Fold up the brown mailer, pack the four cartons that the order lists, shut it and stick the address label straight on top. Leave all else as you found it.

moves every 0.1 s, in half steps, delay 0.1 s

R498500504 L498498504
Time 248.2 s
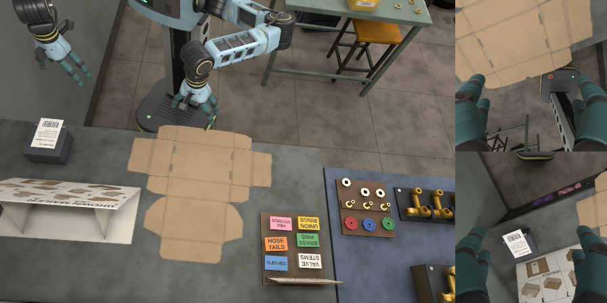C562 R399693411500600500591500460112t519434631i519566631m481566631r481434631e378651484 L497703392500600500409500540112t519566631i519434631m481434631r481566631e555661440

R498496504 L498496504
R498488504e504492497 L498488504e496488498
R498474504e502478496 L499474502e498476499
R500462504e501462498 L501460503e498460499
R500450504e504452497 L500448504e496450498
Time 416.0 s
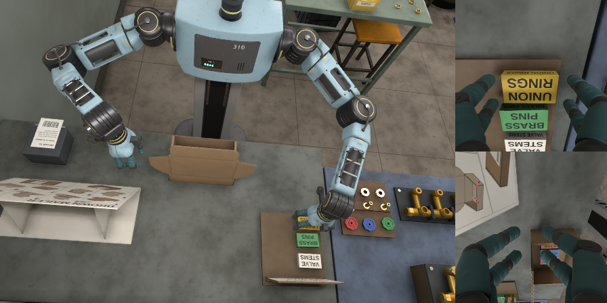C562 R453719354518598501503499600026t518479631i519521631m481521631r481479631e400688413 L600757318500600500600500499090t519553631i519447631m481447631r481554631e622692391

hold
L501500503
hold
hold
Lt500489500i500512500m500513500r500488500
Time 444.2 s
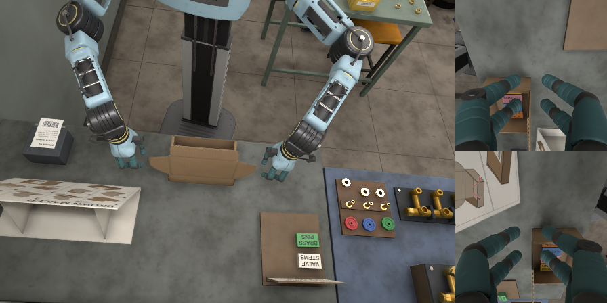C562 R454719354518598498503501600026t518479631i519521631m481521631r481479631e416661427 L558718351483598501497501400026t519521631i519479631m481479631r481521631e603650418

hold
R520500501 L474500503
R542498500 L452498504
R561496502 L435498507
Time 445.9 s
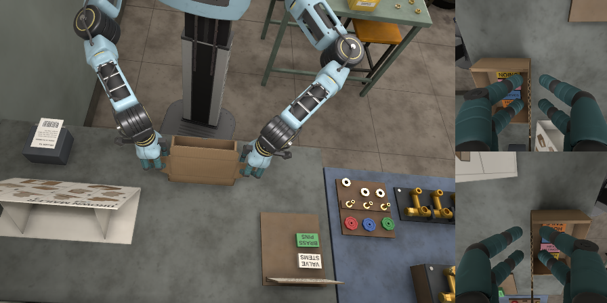C562 R471719354517599500503500600017t518483631i519516631m481515631r481484631e428660424 L540718352483598500497500400015t519516631i519484631m481484631r481516631e597653412

Rt500504500i500495500m500494500r500505500 Lt500495500i500505500m500505500r500495500
Rt500504500i500495500m500494500r500505500 Lt500495500i500505500m500505500
Rt500504500i500495500m500494500r500506500 Lt500494500i500505500m500505500r500495500
Rt500504500i500495500m500494500r500505500 Lt500495500i500505500m500505500r500495500
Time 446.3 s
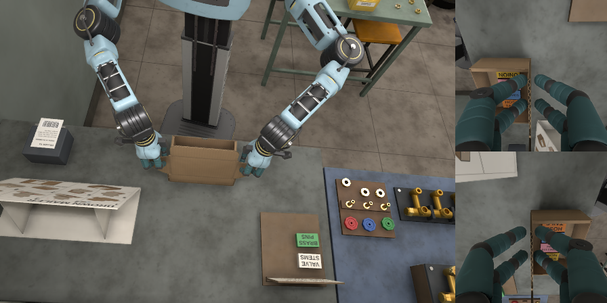C562 R471719354517599500503500600006t518488631i519510631m481508632r481490631e428660424 L540718352483598500497500400003t519509631i519490631m481490631r481511631e597653412

Rt500504500i500495500r500506500 Lt500494500i500505500m500505500r500495500
Rt500504500i500495500m500499499r500501499 Lt500499500i500503500m500505500r500495500
Rt500504500i500496500 Lt500498499i500502499m500502499r500499499
Rt500503498i500494497m500491496r500508496 Lt500492496i500511495m500510495r500491495
Rt500508496i500486492m500482492r500518492 Lt500486493i500519490m500518490r500482490
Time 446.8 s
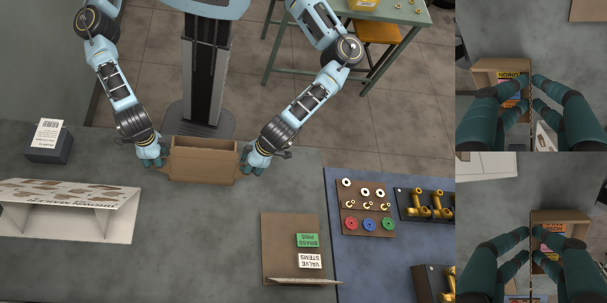C562 R471718354517599500503500600000t518492631i519507632m481507631r481491631e428660423 L541718352483598500497500400000t519507631i519491631m481492631r481508631e597653412

Rt500513492i500478486m500475486r500525487 Lt500484491i500524486m500523486r500477487
R498498508498518499500t500514493i500478487m500475486r500525486 L498498508500482500500r500478488
R500498518498550499500m500476486 L498498519500450500500m500522487r500479488
R504498529498578499500 L493498528498422499500
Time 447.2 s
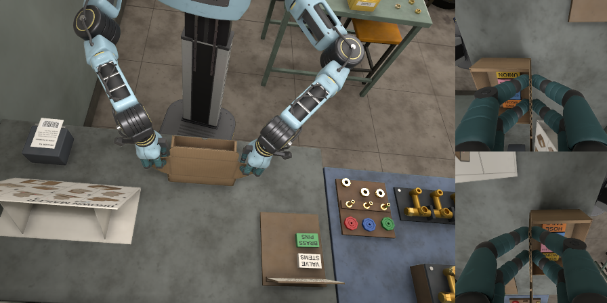C562 R471719354517598498508500600000t518492630i519506630m481506631r481493631e426661424 L540719352483598500503500400000t519506631i519492631m481493631r481507630e598653413

R510498536498594499500 L490498535497406501500
R513498537496600498500 L485498537495400502500e522494519
R519500535495602497500 L481498535494398504500
R521502534493602497500 L478500536493398506500
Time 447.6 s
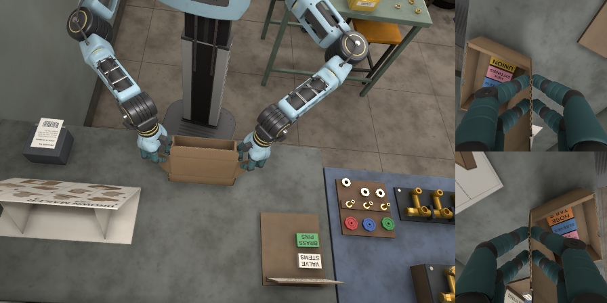C562 R473719359514598488558502581000t518492630i519505630m481506631r481493631e420667429 L539718357486598489554498416000t519506631i519493631m481493631r481507630e602652417

R524504534489602495500 L475504534490400506500
R526506534484600492500 L472506535485400508500
R528510538478598490500 L470508539477402511500
R527516542468592487500 L471516542468408516500
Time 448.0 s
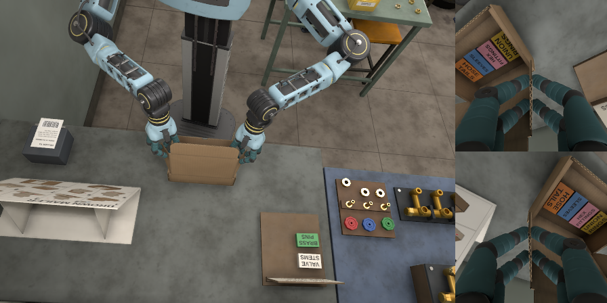C562 R477719364506596474594504535000t518492630i519505630m481506631r481493631e420674433 L535719363493597475591496460000t519506631i519493630m481493631r481507630e602655418

R525524545459584485500 L473522547457416520500
R521532550449568482500 L478530551450432521500
R515540552442548486500e482552562 L484538552442452519500
R507546550438526490500 L491544551439474513500
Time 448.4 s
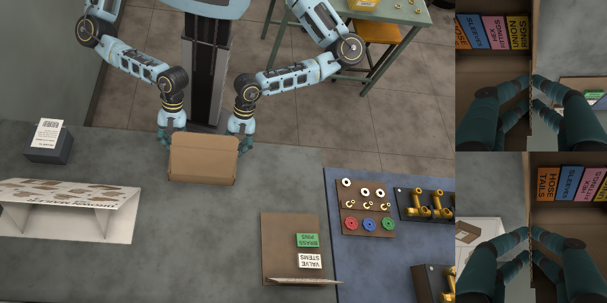C562 R481724372496585447599496486000t518492630i519505630m481506631r481493631e419683442 L531724371501585447600504508000t519506630i519493630m481493631r481506630e602661422

R502552547437508497500 L497550547437490508500
R499556544437496503500 L501554545437502501500
R496560540438490510500r500523487 L504558542436510494500
R494554535447486514500 L505552536443516489500e484546525
